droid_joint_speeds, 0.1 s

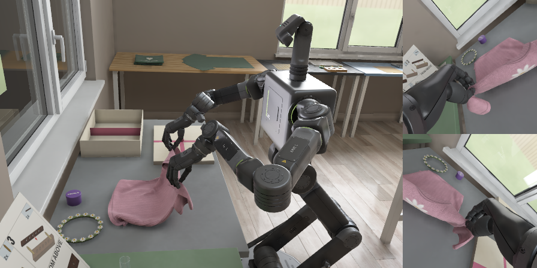R joints 60 36 -65 124 -149 97 -109, 447 -106 169, 5 0 -100, 100 -1 5, 0, tips 16 47 121, 20 60 126, 4 57 124, -12 53 122, -28 55 109. L joints 70 49 -76 127 38 -85 75, 447 155 168, 5 0 -100, -100 0 -5, 0, tips 16 -43 122, 23 -57 125, 4 -56 125, -13 -51 122, -27 -52 110. Torso joints 295. Base. Camera 555 1173 812, -16 -90 -41, -99 15 5

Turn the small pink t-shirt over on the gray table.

[0.00, 0.00, 0.00, 0.00, 0.00, 0.00, 0.00, 1.00, 0.000, 0.000, 0.000, 0.000, 0.000, 0.000, 0.000, 0.000, 0.000, 0.000, 0.000, 0.000, 0.000, 0.000, 0.000, 0.00, 0.00, 0.00, 0.00, 0.00, 0.00, 0.00, 0.99, 0.000, 0.000, 0.000, 0.000, 0.000, 0.000, 0.000, 0.000, 0.000, 0.000, 0.000, 0.000, 0.000, 0.000, 0.000, 0.000, 0.000, 0.000, 0.00]
